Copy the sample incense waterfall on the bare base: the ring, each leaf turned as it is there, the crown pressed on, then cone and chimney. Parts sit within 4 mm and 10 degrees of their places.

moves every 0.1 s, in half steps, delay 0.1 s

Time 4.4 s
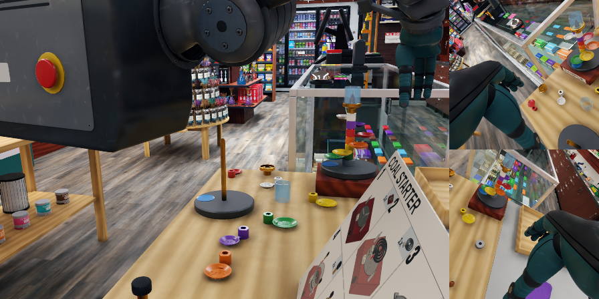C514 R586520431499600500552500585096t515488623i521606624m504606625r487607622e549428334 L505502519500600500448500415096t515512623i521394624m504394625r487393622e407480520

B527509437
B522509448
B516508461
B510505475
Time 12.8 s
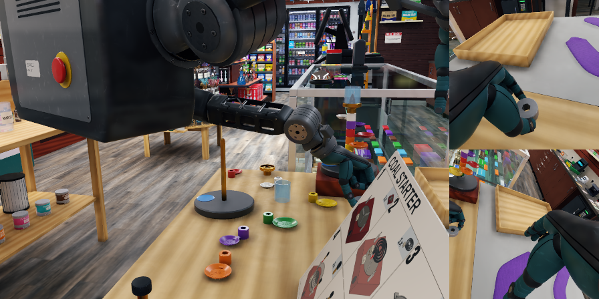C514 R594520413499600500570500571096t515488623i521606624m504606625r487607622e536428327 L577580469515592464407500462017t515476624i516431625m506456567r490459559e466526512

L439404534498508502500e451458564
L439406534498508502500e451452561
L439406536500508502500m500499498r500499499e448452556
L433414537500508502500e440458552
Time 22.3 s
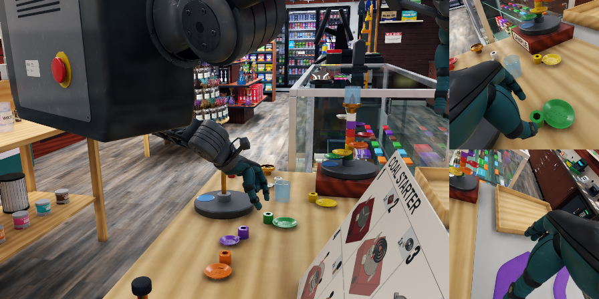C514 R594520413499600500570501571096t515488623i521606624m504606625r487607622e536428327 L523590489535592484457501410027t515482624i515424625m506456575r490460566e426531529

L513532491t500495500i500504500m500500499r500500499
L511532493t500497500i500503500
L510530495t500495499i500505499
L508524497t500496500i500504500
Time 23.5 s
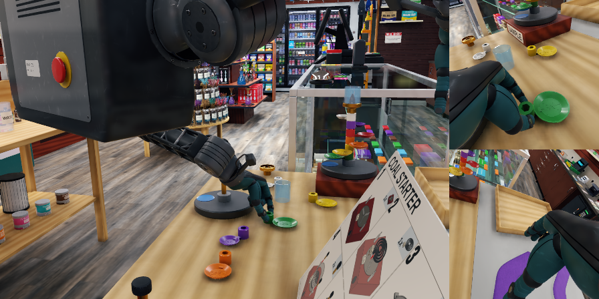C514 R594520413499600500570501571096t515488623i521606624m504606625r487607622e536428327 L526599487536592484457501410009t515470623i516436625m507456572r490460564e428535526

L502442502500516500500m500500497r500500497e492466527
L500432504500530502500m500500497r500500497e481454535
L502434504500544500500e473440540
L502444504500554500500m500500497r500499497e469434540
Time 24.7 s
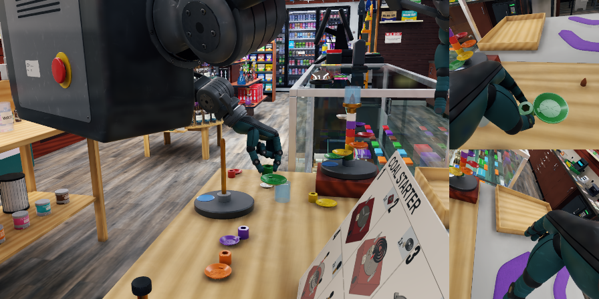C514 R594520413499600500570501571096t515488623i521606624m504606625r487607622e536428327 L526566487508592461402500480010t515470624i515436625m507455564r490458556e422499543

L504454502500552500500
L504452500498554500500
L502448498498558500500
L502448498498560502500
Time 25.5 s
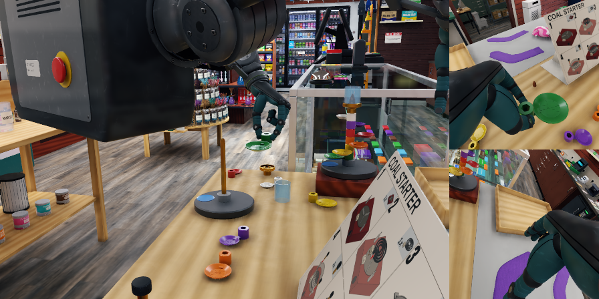C514 R594520413499600500570501571096t515488623i521606624m504606625r487607622e536428327 L526546488478592467417500556010t515470624i515436625m507455563r489457556e432492542

L476486522500560500500
L472494528502558500500
L466500530500558502500
L464502531500558502500
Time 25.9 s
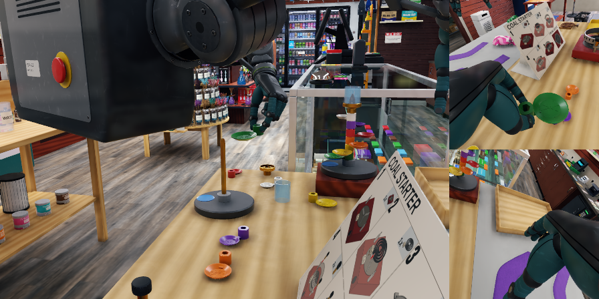C514 R594520413499600500570501571096t515488623i521606624m504606625r487607622e536428327 L521542493467592479447501585010t515470624i515436625m507455563r489457556e440492540

L464502531502558500500e531496490
L464502531502558500500e525490492
L463502533502558502500e523492492
L463502533502558502500e523494492
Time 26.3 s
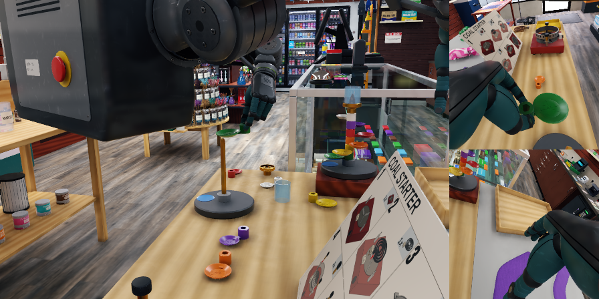C514 R594520413499600500570501571096t515488623i521606624m504606625r487607622e536428327 L513543500461592494486501599010t515470624i515436625m507455563r489457556e445492538

Re500502498 L461506533500554500500e510494497
L457512537500546500500
L457516535502532502500
L466518530502516502500
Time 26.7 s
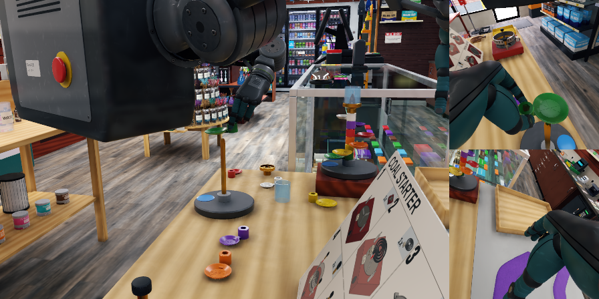C514 R594520413499600500570501571096t515488623i521606624m504606625r487607622e536429327 L505544508461592509524501597010t515470624i515436625m507455563r489457556e447491538

L481514519
L491508509
hold
hold
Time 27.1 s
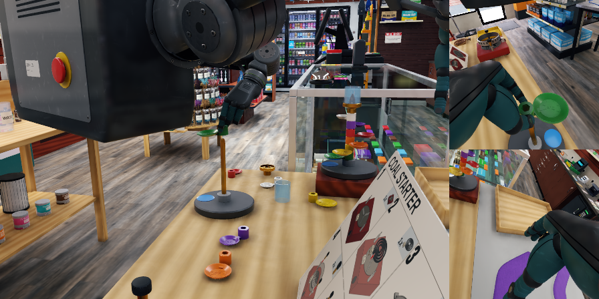C514 R594520413499600500570501571096t515488623i521606624m504606625r487607622e536428327 L500546512461591512531501595010t515470624i515436625m507455563r489457556e444492539

hold
L500500500502498504500
L502502500503494508500
L502504500501494508500e510494497
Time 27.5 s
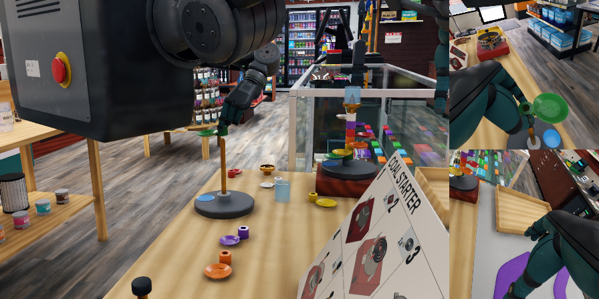C514 R594520413499600500570501571096t515488623i521606624m504606625r487607622e536428327 L500547512460591512530500595010t515470624i515436625m507455563r489457556e444492539

L500504500502496506500
L500506500502496506500e506484498
Re500500500 L500508500
L502510500
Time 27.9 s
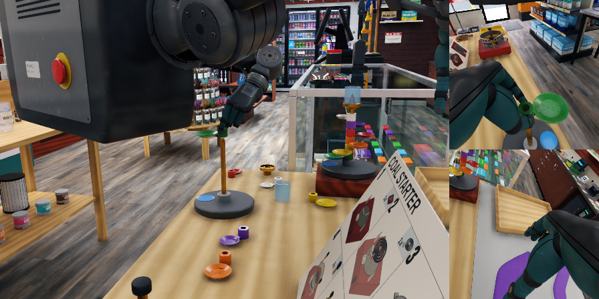C514 R594520413499600500570501571096t515488623i521606624m504606625r487607622e536429327 L500548512455588512526501596010t515470624i515436625m507455563r489457556e446491538

L500514500
L500522500t500489497i502512496
L500524500
L500528500
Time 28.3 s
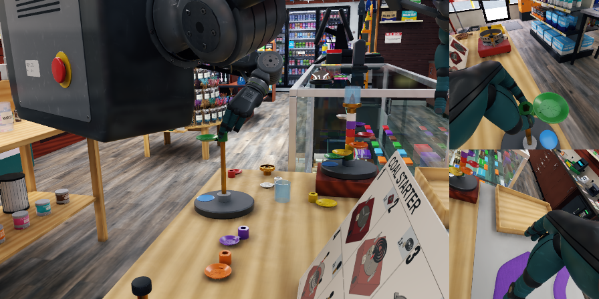C514 R594520413499600500570501571096t515488623i521606624m504606625r487607622e536428327 L500551512455588512526501596010t515470624i515436625m507455563r489457556e447491538

L502536500
L502556500
L502576500e511528491
L502592500e515536487
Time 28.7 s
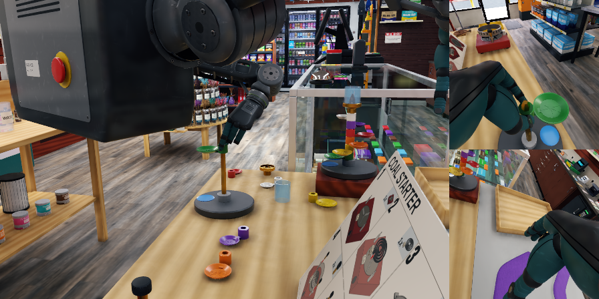C514 R594520413499600500570501571096t515488623i521606624m504606625r487607622e536428327 L500563512454588512526501596010t515470624i515436625m507455563r489457556e448497536

L502598500e517544483
L500594500e519548481
L502582500e515540481
L502560500e513528485
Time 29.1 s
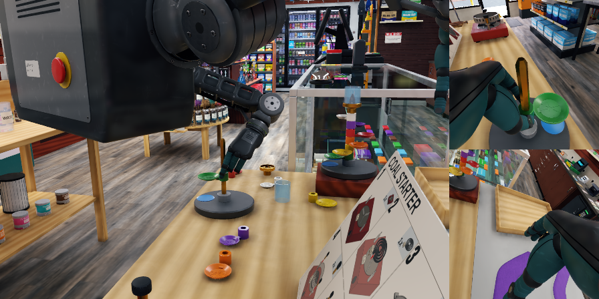C514 R594520413499600500570501571096t515488623i521606624m504606625r487607622e536429327 L500580513454588512527501596010t515470624i515436625m507455563r489457556e451504534

L502540500t501492498i502509497
L502520500t500497499i500503499
Lt500501500i500499500
Lt500503500i500497500
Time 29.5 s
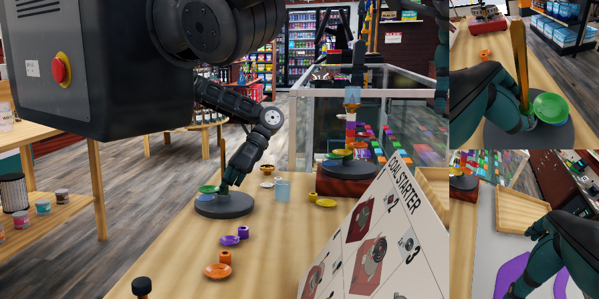C514 R594520413499600500570501571096t515488623i521606624m504606625r487607622e536428327 L500588513454588512527501596011t515471624i515435624m507455563r489457556e453509531

Lt500504500i500496500
hold
Lt500503500m500501503r500501503
Lt500503501i500498501m500502507r500501505
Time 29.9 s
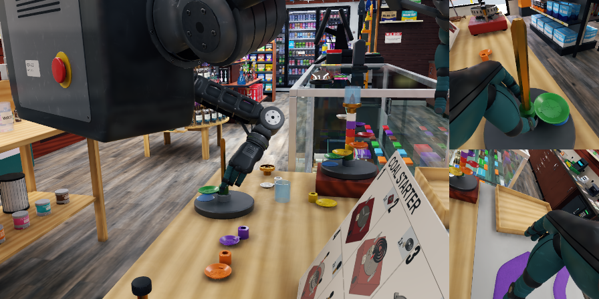C514 R594520413499600500570501571096t515488623i521606624m504606625r487607622e536428327 L500588513455588512527500596017t515475624i515431625m507455563r489457556e453509531

Lm500502507r501501505
Lm499501507r501501506
Lm499500505
Li499499500m500500502r500501504
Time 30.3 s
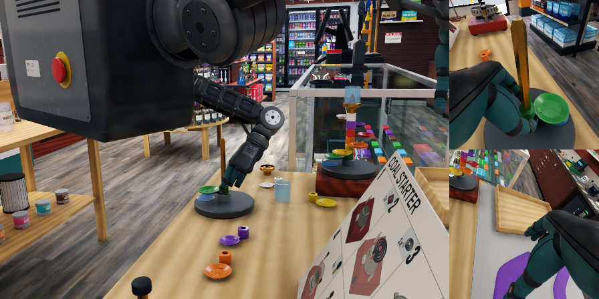C514 R594520413499600500570501571096t515488623i521606624m504606625r487607622e536428327 L500588513455588512527500596019t515477625i515429626m506457572r490459563e453509531

Lm500499502
hold
hold
L512488497
L527472494500498500500t500505500i500496500
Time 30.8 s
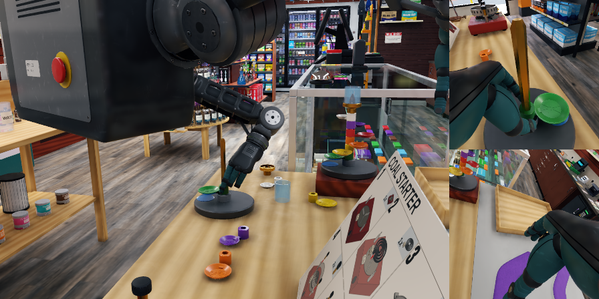C514 R594520413499600500570501571096t515488623i521606624m504606625r487607622e536428327 L500588513455588512527500596020t515477625i515428626m506456574r490460566e453509531

L547456486500492500500
L558452480500484500500
L554462474500468500500
L544478473500452500500e494494504
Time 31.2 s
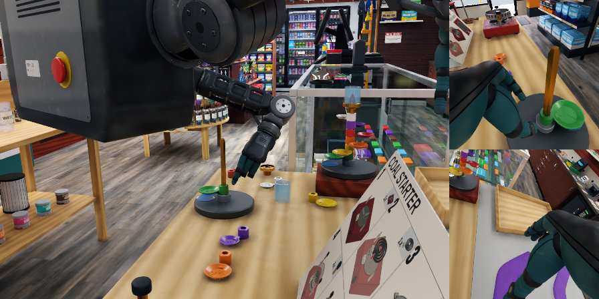C514 R594520413499600500570501571096t515488623i521606624m504606625r487607622e536428327 L510579509454588508519500598027t515482625i515424626m506456574r490460566e458507529

L534490474500442498500e481498515
L534492474500442498500
L534492474500442498500
L534490472500442498500
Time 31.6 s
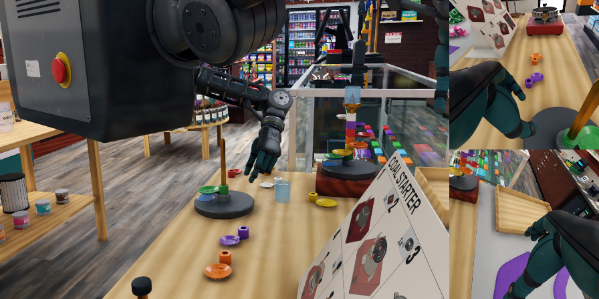C514 R594520413499600500570501571096t515488623i521606624m504606625r487607622e536429327 L518577503455589490479500598027t515482625i515424626m506456574r490460566e455506531

L532490472500440498500e460500521
R500500500 L532490472500440498500e458494521
L532492472500442498500e458494519
L532492472500442498500e456490519
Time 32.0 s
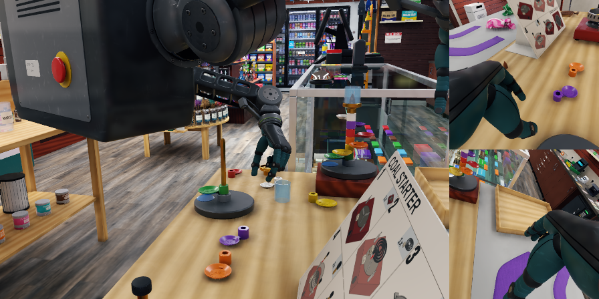C514 R594520413499600500570501571096t515488623i521606624m504606625r487607622e536428327 L525575496463589473440500580027t515482625i515424626m506456574r490459566e448506535

L530492470500442498500e463488517
L530490472500442498500e467482516
L530492478500442498500e473476514
L527494486502442498500
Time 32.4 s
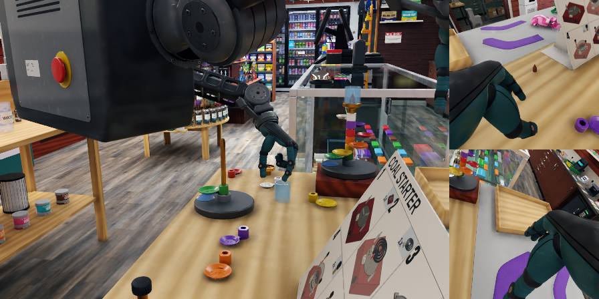C514 R594520413499600500570501571096t515488623i521606624m504606625r487607622e536428327 L532573490478589461413500549027t515482625i515424626m506456574r490459566e441504538

L524498498502442498500
L524498506502444498500
L517500513500452500500e510436505
L513502515500462500500e520432500
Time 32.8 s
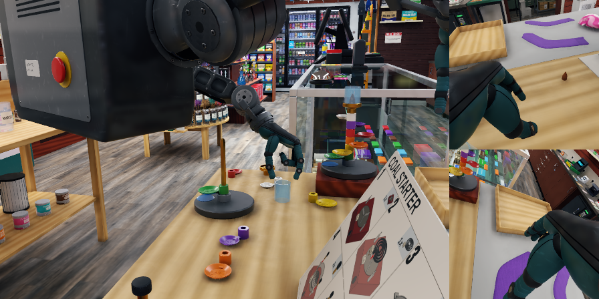C514 R594520413499600500570501571096t515488623i521606624m504606625r487607622e536428327 L538572490496590457401501511027t515482625i515424626m506456574r490459566e438495540

L509504519500468500500e522444496
L507502519500470500500e512466497
L506504521500468500500
L510506525500464500500
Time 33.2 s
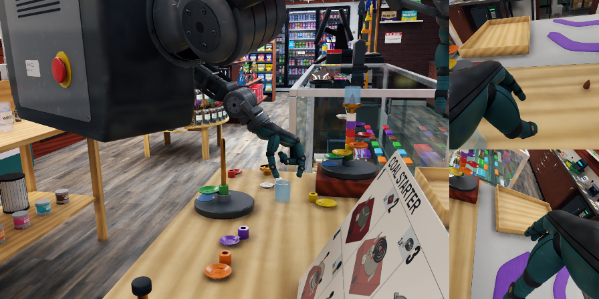C514 R594520413499600500570500571096t515488623i521606624m504606625r487607622e536428327 L541573494507590457401501486027t515482625i515424626m506456574r490459566e441485540

L512506529500460500500
L513506537502454500500
L515506541502446500500
L515508543502442500500e486556493
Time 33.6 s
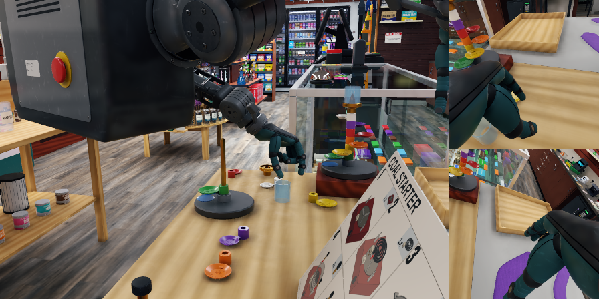C514 R594520413499600500570501571096t515488623i521606624m504606625r487607622e536428327 L543574500518590461409501460027t515482625i515424626m506456574r490460566e435496541

L517508543500440500500e503544490
L517506541500440500500e515538487
L517508539502442500500e523538484
L517510537502442500500e536532481
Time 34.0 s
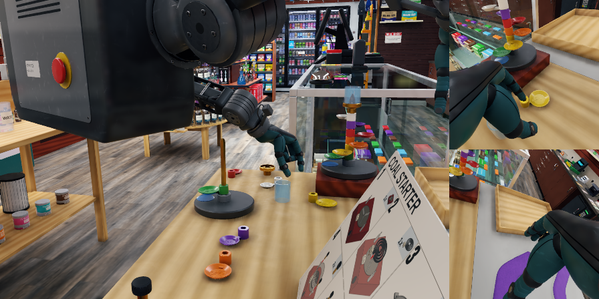C514 R594520413499600500570501571096t515488623i521606624m504606625r487607622e536429327 L547576509532591472433500425027t515482625i515424626m506456574r490460566e434506539

L520514534502442500500e542528479
L520518530502442502500e550528474
L520524522500442502500e559532466
L523528516500442502500e567536457
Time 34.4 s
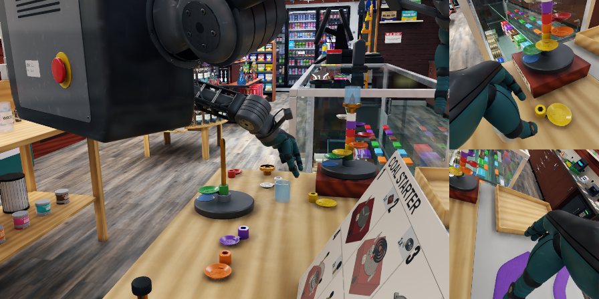C514 R594520413499600500570501571096t515488623i521606624m504606625r487607622e536428327 L551579517540591488469501405027t515482625i515424626m506456574r490460566e442512535

L525534510500442502500e570536449
L526534504502444502500e570534443
L524534500502450502500e567530441
L518526499500462502500e552522452
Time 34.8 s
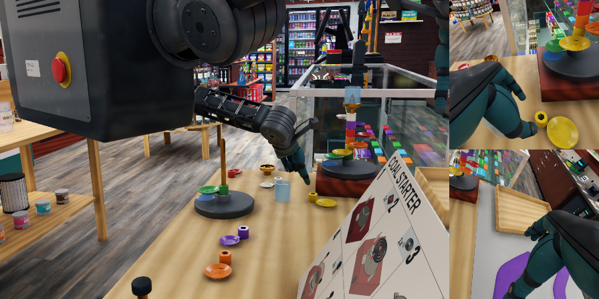C514 R594520413499600500570501571096t515488623i521606624m504606625r487607622e536428327 L556586519540591504510501400027t515482625i515424626m506456574r490459566e455520525

L512518501500474500500e535512467
L504510502500486500500
hold
hold
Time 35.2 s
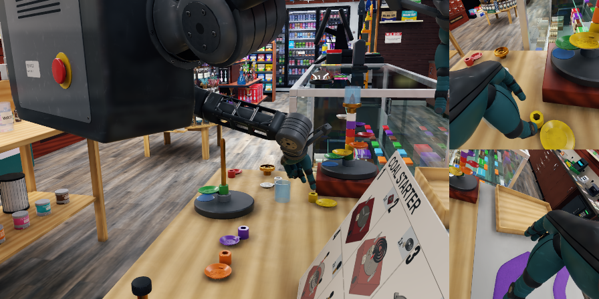C514 R594520413499600500570501571096t515488623i521606624m504606625r487607622e536429327 L558589520539591511526500403027t515482625i515424626m506456574r490459566e463523517

L506512500
L512524501t500497500i500502500
L514532501t501493499i501506499m500500499r500500499
L514532503502500500500t500498500i500501500m500501500r500500501
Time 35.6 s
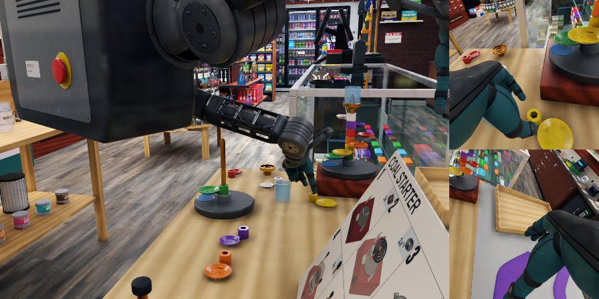C514 R594520413499600500570501571096t515488623i521606624m504606625r487607622e536429327 L559592520539592511526500403025t515481625i515425626m506456574r490459566e464524516

L512530505i500501500
L510524503t500496500i500505500m500500501r500500501
Lt500489500i500512500
L500504500t500488500i500512500
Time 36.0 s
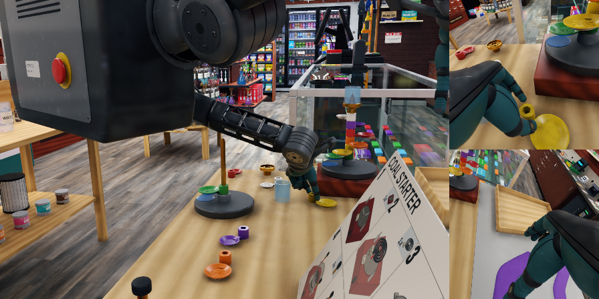C514 R594520413499600500570501571096t515488623i521606624m504606625r487607622e536429327 L562598521539592511526501403018t515477624i515430625m506457574r490460566e466526512

Lt500496499i500503499m500500499r500500499
Lt501492498i501507498m500500497r500500497
Lt501488496i502511496
L500498500m500500497r500500497
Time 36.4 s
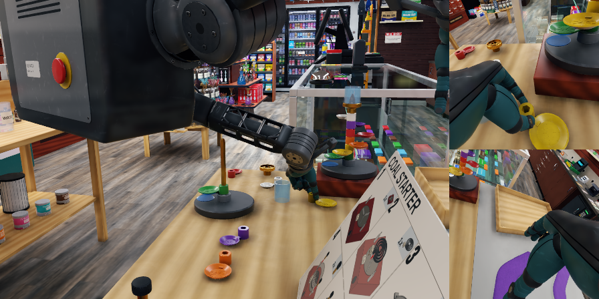C514 R594520413499600500570501571096t515488623i521606624m504606625r487607622e536429327 L562598520539591511526501403010t515471624i515435625m506456573r490459564e467526511

L500482500500502500500t501488497i502512497m500500497r500500497
L500464500500504500500t501488497m500500497
L492440501500510500500m500500497r500500497e481470539
L482422501500522500500i501512496m500500497e466460558
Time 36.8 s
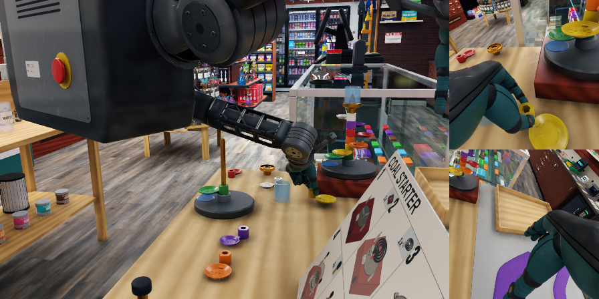C514 R594520413499600500570501571096t515488623i521606624m504606625r487607622e536429327 L561593520539591511524501403009t515470624i516436625m506456569r490459561e466525513

L470410502500538502500t501487496i501513496m500500497r500499497e442452574
L460408501500550502500m500500497r500499497e422446580
L456404499500554500500t501486496m500500497
L456404497500556500500r500499498
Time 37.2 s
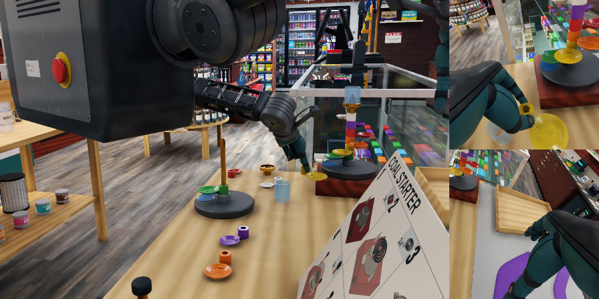C514 R594520413499600500570500571096t515488623i521606624m504606625r487607622e536429327 L555574520540592500496502400009t515470624i515436625m506456565r490458557e455516527

L456404497498558500500
L456404499498558500500m500499499r500499499e408436547
L452410498500558500500e409436537
L448418498500558502500
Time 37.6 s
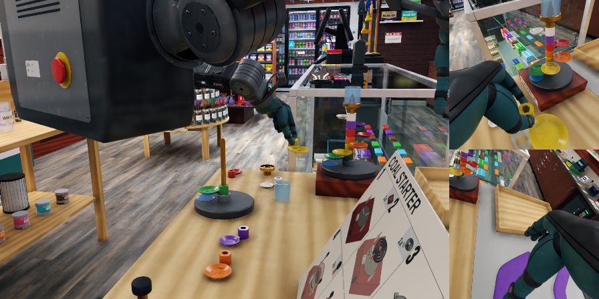C514 R594520413499600500570500571096t515488623i521606624m504606625r487607622e536429327 L546554519537592484457501410009t515470624i515436625m507456563r490457556e436504539

L438436495498558502500
L428454495498558500500
L414476492498556500500
L404490491498556500500
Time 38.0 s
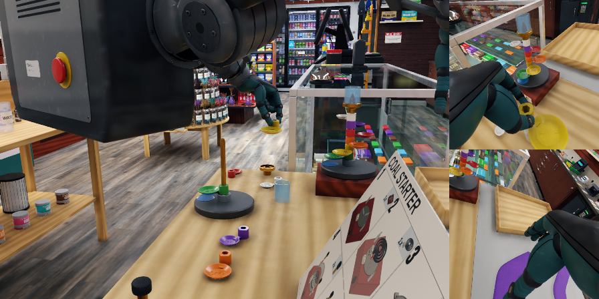C514 R594520413499600500570500571096t515488623i521606624m504606625r487607622e536429327 L532542517527592471424501435009t515470624i515436625m507455563r490457556e416494544

L400500490498558500500
L402504491498556500500
L410508491498544500500
L422514492498532500500
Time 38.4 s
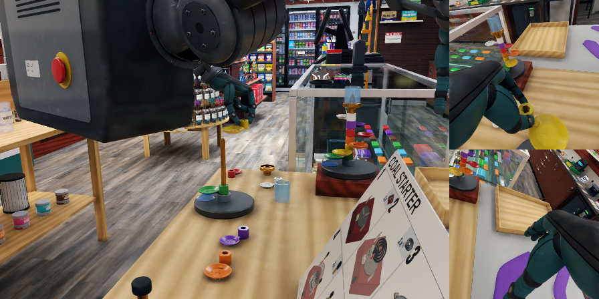C514 R594520413499600500570500571096t515488623i521606624m504606625r487607622e536429327 L511542515514592463405501468009t515470624i515436625m507455563r490457556e394491541

L440518493500518502500
L460520495500508502500
L480512498
hold
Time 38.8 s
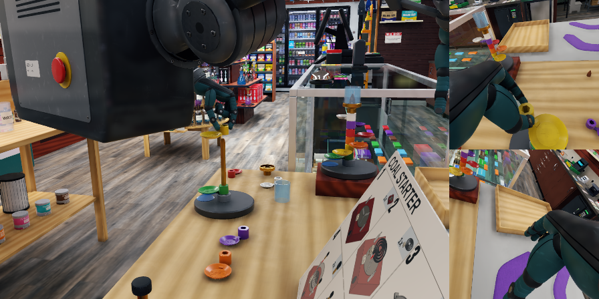C514 R594520413499600500570501571096t515488623i521606624m504606625r487607622e536428327 L499546513509592461402501479009t515470624i515436625m507455563r490457556e383491537

hold
hold
L500504500496498500500
L500508500494496500500
L500510500
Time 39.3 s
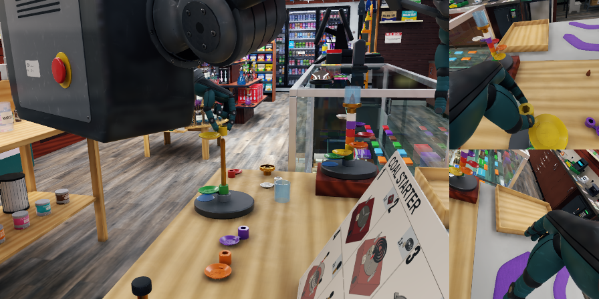C514 R594520413499600500570501571096t515488623i521606624m504606625r487607622e536428327 L499546513509591460402501479009t515470624i515436625m507455563r490457556e382491537

L500508498498498502500
L500512498
L500516500
L500520500e502498502
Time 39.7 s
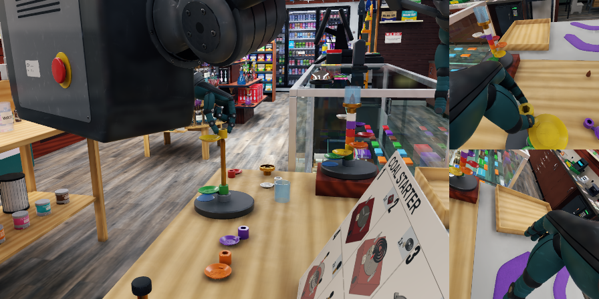C514 R594520413499600500570501571096t515488623i521606624m504606625r487607622e536428327 L499548513509591459403499477009t515470624i515436625m507455563r490457556e382491537

L500522500
L500524502
L500532500
L500546500
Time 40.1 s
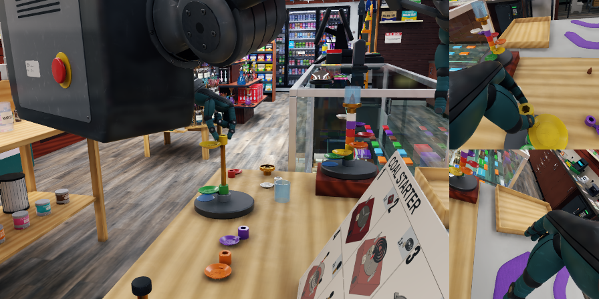C514 R594520413499600500570501571096t515488623i521606624m504606625r487607622e536428327 L499553513509591459403499477009t515470624i515436625m507455563r490457556e383492537

L500562500
L500576500500500498500
L500584500
L500580500
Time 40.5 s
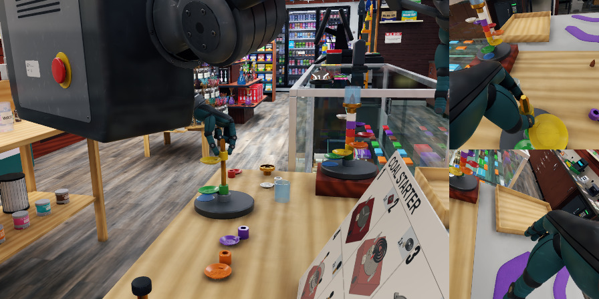C514 R594520413499600500570501571096t515488623i521606624m504606625r487607622e536428327 L499565513509591459403500477009t515470624i515436625m507455563r490457556e385496538

L500568500e522516506
L500550500e516514503
L500532502t502490497i502510497e510512501
L500516500t501496499i501503499e504506500
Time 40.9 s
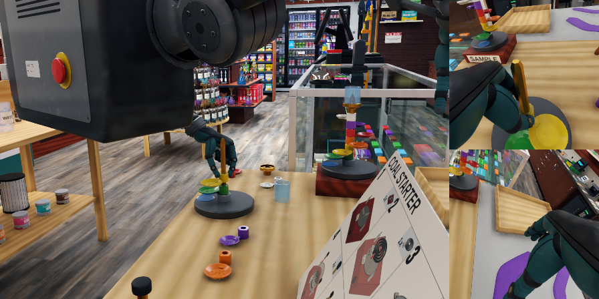C514 R594520413499600500570501571096t515488623i521606624m504606625r487607622e536429327 L499579513510591459403500477009t515470624i515436625m507455563r490457556e389500539

L500504500t500501500i500499500
L500500500t500503500i500497500
Lt500505500i500495500
Lt500506500i500494500m500501505r500502504
